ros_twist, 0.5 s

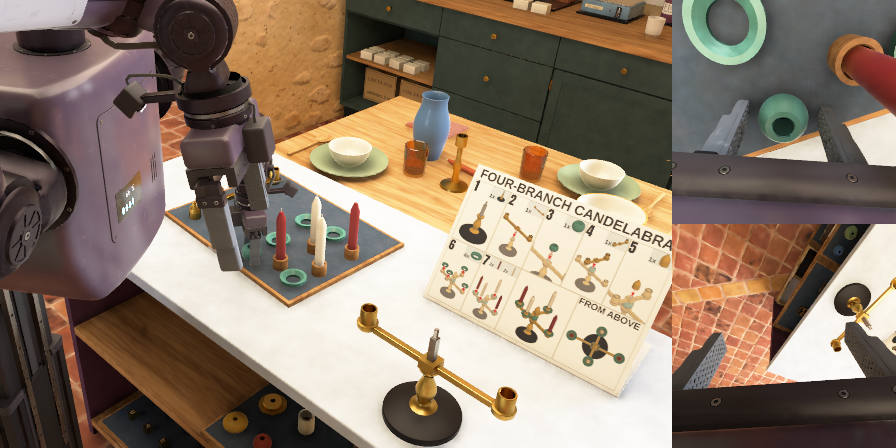R 298 -114 494, 20 0 -98, 0 100 0, 110. L 152 511 29, 0 0 -100, 41 -91 0, 63. Base. Camera 446 -691 866, -8 85 -52, 99 13 6

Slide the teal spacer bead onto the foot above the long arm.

right_twist: {linear: {x: 0.000, y: 0.000, z: 0.000}, angular: {x: 0.00, y: 0.00, z: 0.00}}
right_gripper: {position: 0.110}
left_twist: {linear: {x: -0.001, y: 0.000, z: 0.000}, angular: {x: 0.01, y: 0.00, z: 0.00}}
left_gripper: {position: 0.033}
cmd_vel: {linear: {x: 0.000, y: 0.000}, angular: {z: 0.000}}
